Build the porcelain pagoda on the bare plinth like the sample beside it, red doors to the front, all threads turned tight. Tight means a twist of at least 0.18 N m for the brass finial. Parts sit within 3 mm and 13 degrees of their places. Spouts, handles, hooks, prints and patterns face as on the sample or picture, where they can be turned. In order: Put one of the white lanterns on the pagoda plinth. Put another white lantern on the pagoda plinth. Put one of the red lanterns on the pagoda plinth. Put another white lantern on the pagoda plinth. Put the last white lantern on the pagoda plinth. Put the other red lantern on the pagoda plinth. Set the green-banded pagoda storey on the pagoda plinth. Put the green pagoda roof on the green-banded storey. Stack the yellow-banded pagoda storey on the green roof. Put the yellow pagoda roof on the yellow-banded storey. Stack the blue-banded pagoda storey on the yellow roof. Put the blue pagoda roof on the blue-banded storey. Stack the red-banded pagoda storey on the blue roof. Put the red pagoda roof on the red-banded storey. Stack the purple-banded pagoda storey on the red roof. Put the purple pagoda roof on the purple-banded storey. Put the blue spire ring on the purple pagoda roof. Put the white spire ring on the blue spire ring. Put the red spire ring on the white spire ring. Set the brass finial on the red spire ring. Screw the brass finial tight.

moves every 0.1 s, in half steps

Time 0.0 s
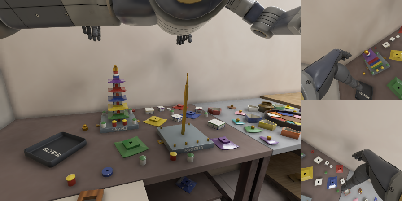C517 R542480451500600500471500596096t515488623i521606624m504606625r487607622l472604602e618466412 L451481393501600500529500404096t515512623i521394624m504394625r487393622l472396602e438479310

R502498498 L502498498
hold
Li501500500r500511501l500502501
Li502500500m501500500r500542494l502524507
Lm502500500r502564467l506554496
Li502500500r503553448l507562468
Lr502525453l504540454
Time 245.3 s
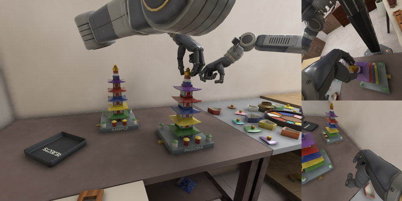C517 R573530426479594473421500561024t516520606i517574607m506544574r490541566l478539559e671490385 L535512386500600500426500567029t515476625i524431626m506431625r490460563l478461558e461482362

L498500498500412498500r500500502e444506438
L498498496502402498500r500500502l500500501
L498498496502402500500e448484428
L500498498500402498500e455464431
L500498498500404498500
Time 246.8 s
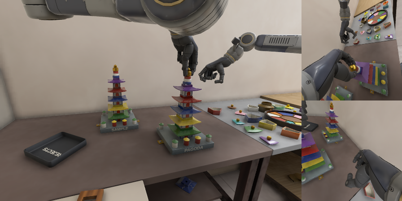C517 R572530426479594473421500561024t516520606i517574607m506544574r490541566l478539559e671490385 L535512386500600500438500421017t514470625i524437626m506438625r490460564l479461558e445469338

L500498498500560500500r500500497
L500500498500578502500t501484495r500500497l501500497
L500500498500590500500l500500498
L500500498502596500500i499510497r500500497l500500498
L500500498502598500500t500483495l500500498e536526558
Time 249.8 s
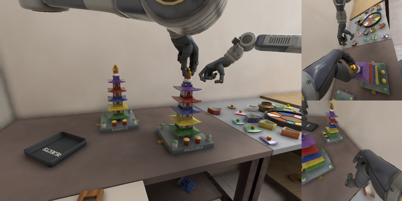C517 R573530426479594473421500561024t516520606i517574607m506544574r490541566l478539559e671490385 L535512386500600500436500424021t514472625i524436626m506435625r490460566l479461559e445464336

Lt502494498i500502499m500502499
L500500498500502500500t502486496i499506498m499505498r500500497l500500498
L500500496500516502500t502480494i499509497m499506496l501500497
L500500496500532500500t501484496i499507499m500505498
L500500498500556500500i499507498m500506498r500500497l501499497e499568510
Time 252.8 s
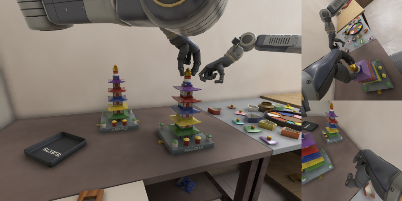C517 R572530426479594473421500561024t516520606i517574607m506544574r490541566l478539559e671490385 L535512386500600500411500454029t514475624i524431625m506431625r490460566l478461559e444472337

L502500498500432500500e504444496
L502500496500448500500i500505500e509480513
L500498498500466498500m500505500
L500498498500484498500t500501500i499500500m500505500
L500498498500498500500t501493498i499503499m500502499
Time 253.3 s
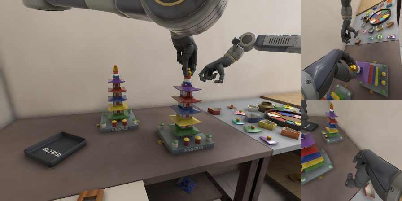C517 R572530426479594473421500561024t516520606i517574607m506544574r490541566l478539559e671490385 L535512387500600500445501417021t515473625i524436626m506437626r490460566l479461560e446464338

L500500498500512502500t502484496i499507498m500504497r500500497l500500497
L500500496500526500500t502483495i499508498m500505497
L500498498500542500500m500506498r500500497
L500498498500564500500i499508498r500500497l501500498
L500500498500580500500t501486496r500500497l501499498
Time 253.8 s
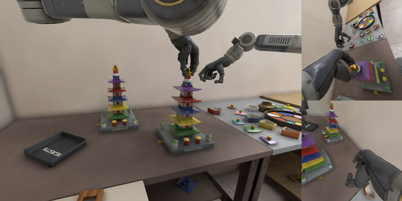C517 R572530426479594473421500561024t516520606i517574607m506544574r490541566l478539559e671490385 L535512386500600500421500439018t516470624i523436626m506437625r490460562l479461556e444472337

L500500498500590500500l501499498
L500500498500596502500r500500497l500500498e528546553
L500500496500598502500t500486496l500500498
L500500496500598500500e545514567
L500500496500596500500r500499498l500499498e551494568
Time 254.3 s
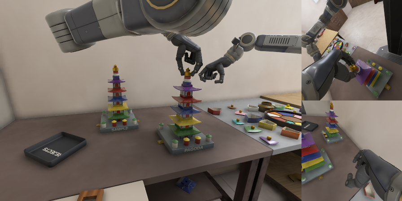C517 R573530426479594473421500561024t516520606i517574607m506544574r490541566l478539559e671490385 L535512386500600500401500515018t515470624i524437626m506437625r490460559l479460553e452484352

L500500496502592502500t501489497i499506498m500504498e555484566
L498500496502564500500t500496499i500502499m500502499r499500500l501500500
L498500498500532500500t500501500i500499500m500499500r500501501l500501501
L498500498500512500500t500502500i500498500m500497500
Lt500503500i500496500m500496500
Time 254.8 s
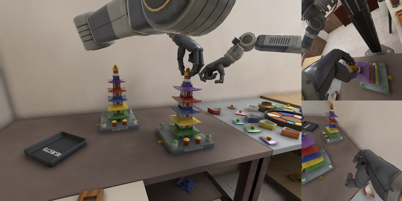C517 R573530426479594473421500561024t516520606i517574607m506544574r490541566l478539559e671490385 L535512386500600499426501568021t515472624i524436625m506437625r490460558l479460553e461482362

Lt500503500i500496500m500496500
Lm500496500r500500501
Lt500501500r500500502l501501502
L500498498502494500500r500499505l501502503
L498498496502484500500r500500505l500500505
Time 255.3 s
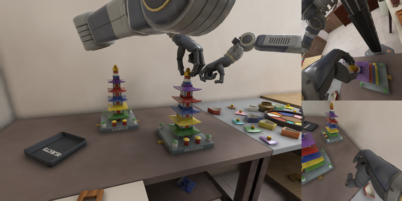C517 R573530426479594473421500561024t516520606i517574607m506544574r490541566l478539559e671490385 L535513387500600500425500567029t515475624i524431625m507431625r491460561l479461555e461482361

L498498496500454500500r500500503e467498466
L498500498500426500500r500500502l500499503
L496500498500414500500r499500502e450494438
L498498496500412498500
L500498498500410498500l500500501e459472435
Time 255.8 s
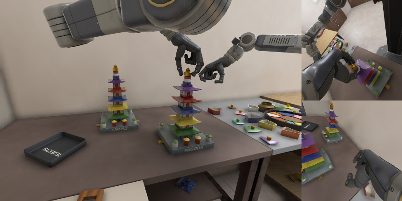C517 R572530426479594473421500561024t516520606i517574607m506544574r490541566l478539559e671490384 L535513386500600500401500516029t515475624i524431625m507431625r490460565l479461559e450481348

L500498498500410500500r500499501
L500498496500412500500
L500500496500414498500t500496500i500505500m500504500e488432460
L500498498500426498500t500495500e498436478
L500498498500442498500i500506500m500504500e506474501
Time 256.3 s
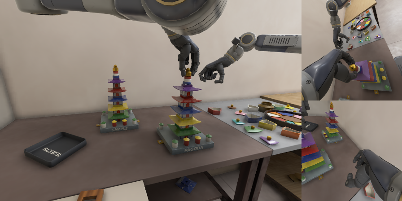C517 R573530426479594473421500561024t516520606i517574607m506544574r490541566l478539559e671490385 L535513386500600500425500433023t515472624i524434626m507434625r490460566l478461560e444465336

L502498498500462498500t500496500i500506500m500504500
L500500498500480500500t500501500i500501500m500504500
L500500498500494500500m500505501
L500500498500506500500t501496499i499504499m500501500
L498500498500522500500t502487497i499509498m500503498r500500498l501500498
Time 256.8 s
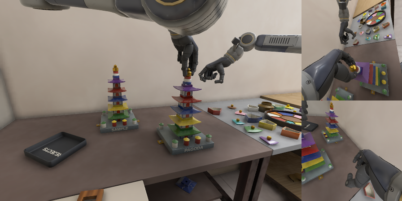C517 R573530426479594473421500561024t516520606i517574607m506544574r490541566l478539559e671490385 L535512387500600500437500422020t514473625i524437626m507438626r490460566l478461560e445464337

L498500496500538500500t502485496m500503497r500500497e493524493
L498500496500558500500t501484495i499509497m499505497l501500497
L500500498500576502500m499506498r500500497
L500500498500588502500t501486496i498510497r500500497l501500497
L500500498500594500500m500506498e526552553
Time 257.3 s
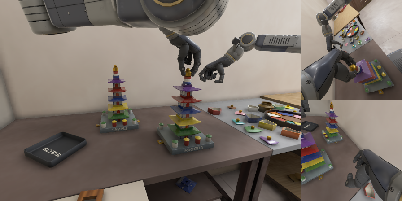C517 R572530426479594473421500561024t516520606i517574607m506544574r490541566l478539559e671490385 L535513386500600500404500471017t515470624i525438626m506438625r490460562l479461556e446477341

L500500498500596500500r500500497l500500498
L500500498502598500500l500500498e548518572
L500500498502598500500
L498500498502596502500t501486496i498509497r500500498l500500498e561498571
L498500498500572502500t500494499i499504499m500502499r500500499l500500499
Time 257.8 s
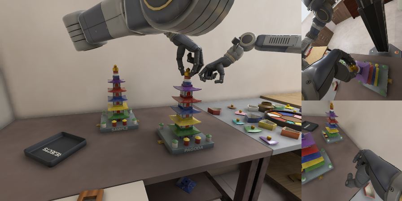C517 R573530426479594473421500561024t516520606i517574607m506544574r490541566l478539559e671490385 L535512386501600500419500559017t515470624i524438626m506438625r490460559l479460553e459482359

L500500498500540502500t500501500i500499500m500499500r500500501l500500501
L498500498500518500500t500502500i500498500m500498500
Lt500503500i500497500m500497500
Lt500504500i500496500m500496500
Lm500496500
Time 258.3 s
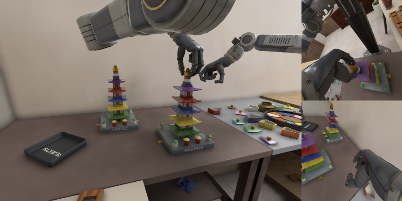C517 R573530426479594473421500561024t516520606i517574607m506544574r490541566l478539559e671490385 L535513386500600499432501573024t515474624i524434626m506434625r490460560l479460554e463482363

Lt500501500
Li500497499r500500502l500500502
L500498496502494500500i499498499r500499504l500500503
L500498496502486500500
L498498498500458500500i499500500r500499503e469496470
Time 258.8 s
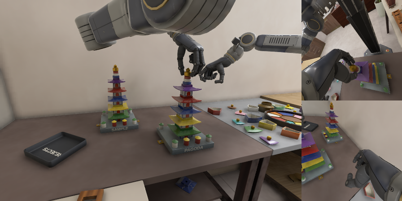C517 R573530426479594473421500561024t516520606i517574607m506544574r490541566l478539559e671490385 L535512386500600500428500569029t515475624i524431625m506432625r490459563l478461557e462482362

L498500498500424500500r500500502l500500502
L496500496500406500500e439498429
L498498496500402498500r500501501
L498498498500402498500l501500501e454474428
L500498498500404500500
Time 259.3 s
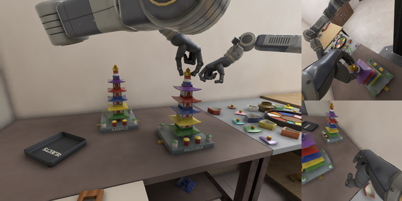C517 R572530426479594473421500561024t516520606i517574607m506544574r490541566l478539559e671490384 L535512386500600500400500502028t515475624i523431625m506432625r490460565l478461559e448479344

L500498498500408500500
L502498496500412498500e484432458
L502498496500420498500t500495500i500504500m500504500e498438480
L500500496500434498500e504474500
L500498498500452498500i500505500m500504500e508504517
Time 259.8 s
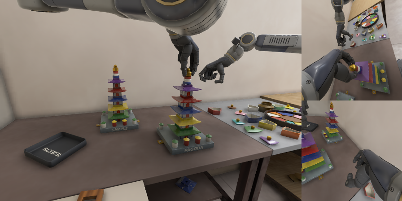C517 R573530426479594473421500561024t516520606i517574607m506544574r490541566l478539559e671490385 L535513386500600500434500425023t515472624i523434625m506434625r490460566l479461559e445465336

L500498500500470500500t500499500i500505500m500504500e506508519
Lt500501500i500505500m501500500
L500500498500500500500t500495499i500501500m500501500
L500500498500514500500t501486496i499504498m500504498r500499498l500500498
L500500496500530500500t502479493i499507497m500508496r500500497
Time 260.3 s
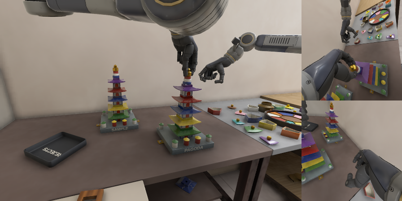C517 R573530426479594473421500561024t516520606i517574607m506544574r490541566l478539559e671490385 L535512386500600500441500419020t515471624i524436626m506436625r490460565l479461559e445467338

L500500498500548500500t502484496i499506498m500506498l500500497
L500498500500568500500t501485496i499507498m500507498r500500497
L500498500500582500500t501484496r500500497l501499498
L500500498500590500500t501482495i499509498m499508497l501499498
L500500498502596500500t501480493i499510497m499509496r500500497l501499498
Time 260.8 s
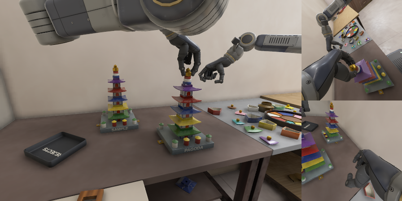C517 R572530426479594473421500561024t516520606i517574607m506544574r490541566l478539559e671490385 L535512386500600499407500464018t516470624i524436625m506436625r491460561l479460556e446482342

L502500498502598500500t501479493l500500498e539524563
L502500498500598502500m500509496r499500497l500500498
L500500498500598502500r499499498l500500498e553488570
L500500496502588500500t501487496i499507498m500506498r500499499
L500500496502558500500t500497499i500502499m500501499r500500501l500500501
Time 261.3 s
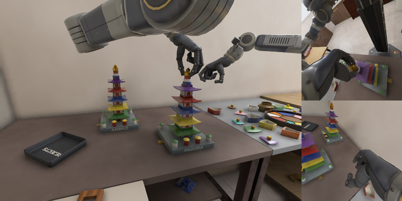C517 R573530426479594473421500561024t516520606i517574607m506544574r490541566l478539559e671490385 L535512386501600500419500558018t515470624i524437625m506437625r490459558l479459552e459484359

L500500496500528500500t500501500i500499500m500499500e520492520
Lt500502500i500497500m500497500
Lt500502500i500496500m500496500
Lt500502500i500496500m500496500
Lt500502500m500498500
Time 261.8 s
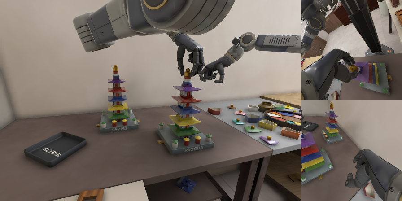C517 R573530426479594473421500561024t516520606i517574607m506544574r490541566l478539559e671490384 L535513386501600500426501568025t516474625i524433625m506433625r490460559l478460554e461483362

hold
L500498500500494500500r500500502l500500502
L498498498500478500500m500499500r500501503
L498500498502448500500r500500502
L498500498502422500500i499500500r500500502l500500502e448500442
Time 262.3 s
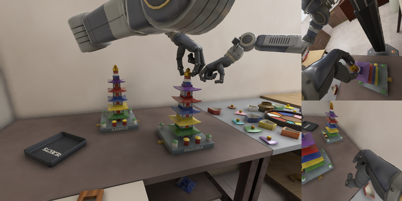C517 R573530426479594473421500561024t516520606i517574607m506544574r490541566l478539559e671490384 L535513387500600500414500552028t516475624i524432625m506432625r490460561l478460555e458484358

L498498496500412500500m501500500r500500502
L498498496500412500500
L498498498500412498500r500500502l500500502e461474437
L500498498500410498500r500500502
L500500496500410500500
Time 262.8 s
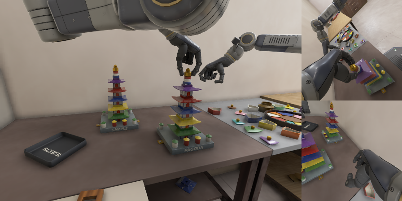C517 R572530426479594473421500561024t516520606i517574607m506544574r490541566l478539559e671490385 L535512387500600500402500478028t516475625i523431625m507431625r490460564l478460558e446478341

L500500496500416498500t499495500i500504500m500504501r500499502l501501502e490436467
L500498498500430498500
L500498498500446498500t500495500i500504500m500504500l501501501e506460499
L502498498500464498500i500505500m500506500
L500500498500482500500t501500500i500499500m500506500
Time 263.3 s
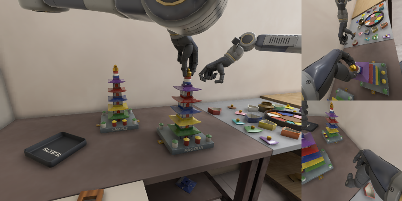C517 R573530426479594473421500561024t516520606i517574607m506544574r490541566l478539559e671490385 L535512386500600501436501423021t514472625i524435625m507436625r490460566l479461560e445465337

L500500498498498500500i500499500
L500500498498510500500t501492498i500503499m500502498
L500500496500524500500t502484495i499508498m499505496r500500497l500500497
L498500496500542500500t501485496i499507498m499504497e494552501
L500498498500564500500t501487497i499505499l501500497
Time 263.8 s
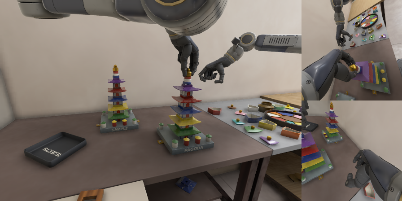C517 R572530426479594473421500561024t516520606i517574607m506544574r490541566l478539559e671490385 L535513386500600500426500433018t516470624i524436625m506438625r490460564l479461558e444470337

L500498498500582500500t500486496i499507498m500506498r500500497l501499497
L500500498502592500500t500485496i499508498
L502500498502596500500t499485495m500507497r500500497l500500498
L502500498500598502500t499484495i499509497r500500497l500500498e545526569
L500500496500598502500t499483495m500508497l500500498e549502570
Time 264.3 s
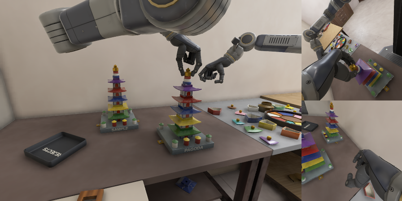C517 R572530426479594473421500561024t516520606i517574607m506544574r490541566l478539559e671490385 L535513387500600500400500503017t516469624i524436625m506438625r491460561l479460555e451485349

L500500496502598500500t499481494i498510497r499499497l500499498e553486568
L500500496502592500500t499485495i499508498m500507497r500500498l500500499
L500500496500564500500t500495498i500502499m500502499r500500501
L500500496500532500500t500501500i500499500m500499500l500501501
L498500496502512500500t499502500i500497500m500497500
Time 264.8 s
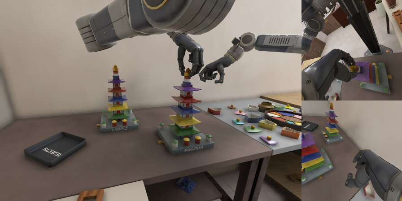C517 R573530426479594473421500561024t516520606i517574607m506544574r490541566l478539559e671490384 L535513387501600499429501570018t517471624i524437625m505439625r491460558l479460553e462483363

Lt499503500i500496500m500495500
Lt499503500i500496500m500496500
Lm500497500
Lm500498500r500500501l501500501
L498498500500494500500t499501500m501498500r500500502l500500503e496490498
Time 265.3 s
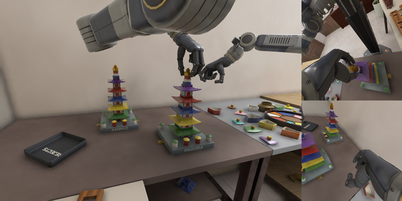C517 R573530426479594473421500561024t516520606i517574607m506544574r490541566l478539559e671490384 L535513386500600500431500573027t516475624i524432625m505433625r491460560l479460554e463483363

L498498500500482500500l500500503
L498498498500450500500r500500502l500500503
L498498496500420500500r500500502l500500503e448504444
L498498496500406500500l500500502
L498498498502402500500r500500502l500500502e446488428
